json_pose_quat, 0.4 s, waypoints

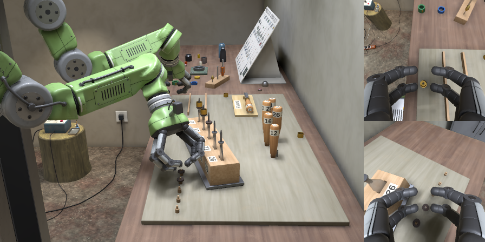R 410 -122 63, 37 -53 -77, -82 -57 0, 23, tips 18 -19 130, 18 19 131, -18 19 131, -18 -20 131. L 336 473 61, 0 53 -85, 100 0 0, 24, tips 18 20 131, 18 -20 131, -18 -20 130, -18 20 130. Base. Camera 472 -993 535, -7 92 -38, 100 6 -3
{"right": {"position": [0.410, -0.122, 0.063], "rotation": [0.158, 0.833, -0.434, 0.304], "gripper": 0.023, "thumb": [0.018, -0.019, 0.130], "index": [0.018, 0.019, 0.131], "middle": [-0.018, 0.019, 0.131], "ring": [-0.018, -0.020, 0.131]}, "left": {"position": [0.336, 0.473, 0.061], "rotation": [0.195, -0.679, -0.680, -0.196], "gripper": 0.024, "thumb": [0.018, 0.020, 0.131], "index": [0.018, -0.020, 0.131], "middle": [-0.018, -0.020, 0.130], "ring": [-0.018, 0.020, 0.130]}, "base": [0.000, 0.000, 0.000]}

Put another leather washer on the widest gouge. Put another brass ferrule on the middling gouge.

{"right": {"position": [0.408, -0.122, 0.033], "rotation": [0.157, 0.833, -0.434, 0.304], "gripper": 0.022, "thumb": [0.018, -0.019, 0.131], "middle": [-0.018, 0.019, 0.130], "ring": [-0.018, -0.019, 0.131]}, "left": {"position": [0.334, 0.471, 0.030], "ring": [-0.018, 0.019, 0.131]}}
